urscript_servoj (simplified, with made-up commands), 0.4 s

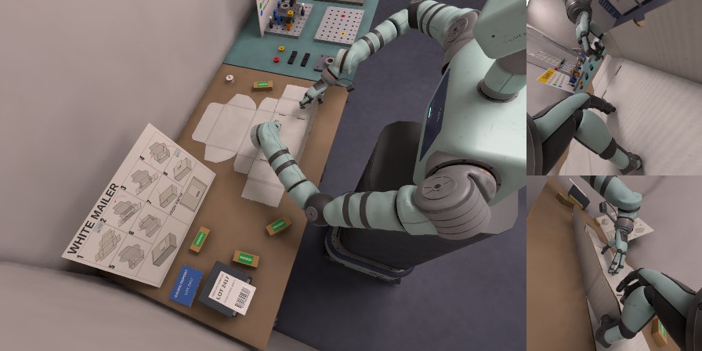R joints 30 65 -50 116 57 -34 24, 436 -178 39, 18 18 -97, 68 69 26, 29, tips 13 10 91, 13 68 92, 5 37 63. L joints 49 13 -35 69 81 -77 -35, 529 -18 14, 21 -2 -98, -1 100 -2, 81, tips 14 8 102, 18 -83 106, 4 -90 106. Torso joints 305. Base. Camera 253 510 896, 26 -37 -89, -92 -36 -12
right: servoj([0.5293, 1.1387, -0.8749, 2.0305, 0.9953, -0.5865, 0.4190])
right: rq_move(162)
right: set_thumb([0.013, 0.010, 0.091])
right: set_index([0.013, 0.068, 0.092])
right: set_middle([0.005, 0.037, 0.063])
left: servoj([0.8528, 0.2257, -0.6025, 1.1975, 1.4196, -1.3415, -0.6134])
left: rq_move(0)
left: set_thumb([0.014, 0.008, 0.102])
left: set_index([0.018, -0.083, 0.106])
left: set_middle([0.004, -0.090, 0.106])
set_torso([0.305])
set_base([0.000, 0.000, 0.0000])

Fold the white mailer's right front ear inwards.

right: servoj([0.8457, 1.1576, -1.1506, 1.8434, 1.7532, -0.4706, -0.3762])
right: set_thumb([0.013, 0.010, 0.090])
left: servoj([0.8559, 0.2180, -0.6119, 1.1722, 1.4021, -1.3369, -0.6184])
left: rq_move(44)
left: set_thumb([0.016, 0.006, 0.102])
left: set_index([0.019, -0.074, 0.107])
